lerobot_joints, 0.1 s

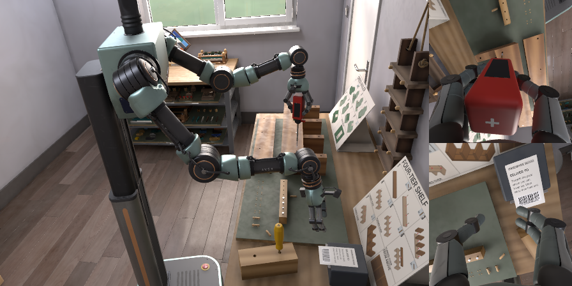R joints 25 7 66 0 -77 117, 604 -327 951, 22 -13 -97, -49 -87 0, 54, tips 0 -36 145, 12 35 146, -12 35 147. L joints 50 -9 58 -3 -107 -29, 648 140 1139, 1 -6 -100, -82 57 -5, 35, tips 0 25 144, 12 -28 146, -12 -28 147. Torso joints 932. Base. Camera 270 -1148 1784, 0 86 -51, 99 -6 -10
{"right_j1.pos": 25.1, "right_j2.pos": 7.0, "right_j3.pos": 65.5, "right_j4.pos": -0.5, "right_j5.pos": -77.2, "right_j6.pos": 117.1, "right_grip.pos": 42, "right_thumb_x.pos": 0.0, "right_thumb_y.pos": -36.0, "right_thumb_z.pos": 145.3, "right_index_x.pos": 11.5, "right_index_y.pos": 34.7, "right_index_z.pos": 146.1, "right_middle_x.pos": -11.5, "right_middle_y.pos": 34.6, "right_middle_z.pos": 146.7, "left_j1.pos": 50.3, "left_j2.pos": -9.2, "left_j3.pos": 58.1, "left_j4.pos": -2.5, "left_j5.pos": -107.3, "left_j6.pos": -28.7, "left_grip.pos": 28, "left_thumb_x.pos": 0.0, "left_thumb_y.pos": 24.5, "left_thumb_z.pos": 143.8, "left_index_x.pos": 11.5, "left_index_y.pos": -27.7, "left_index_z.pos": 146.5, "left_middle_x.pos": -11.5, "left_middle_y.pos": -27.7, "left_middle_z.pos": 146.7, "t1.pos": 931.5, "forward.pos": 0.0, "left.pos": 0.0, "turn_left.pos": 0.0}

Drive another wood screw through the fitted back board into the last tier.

{"right_j1.pos": 25.0, "right_j2.pos": 7.1, "right_j3.pos": 65.6, "right_j4.pos": -0.4, "right_j5.pos": -77.2, "right_j6.pos": 117.1, "right_grip.pos": 43, "right_thumb_x.pos": 0.0, "right_thumb_y.pos": -36.0, "right_thumb_z.pos": 145.2, "right_index_x.pos": 11.5, "right_index_y.pos": 34.3, "right_index_z.pos": 146.0, "right_middle_x.pos": -11.5, "right_middle_y.pos": 35.1, "right_middle_z.pos": 146.7, "left_j1.pos": 50.1, "left_j2.pos": -9.1, "left_j3.pos": 58.0, "left_j4.pos": -2.4, "left_j5.pos": -106.9, "left_j6.pos": -28.7, "left_grip.pos": 16, "left_thumb_x.pos": 0.0, "left_thumb_y.pos": -8.3, "left_thumb_z.pos": 128.0, "left_index_x.pos": 11.5, "left_index_y.pos": 3.0, "left_index_z.pos": 133.7, "left_middle_x.pos": -11.5, "left_middle_y.pos": 0.1, "left_middle_z.pos": 137.4, "t1.pos": 931.6, "forward.pos": 0.0, "left.pos": 0.0, "turn_left.pos": 0.0}
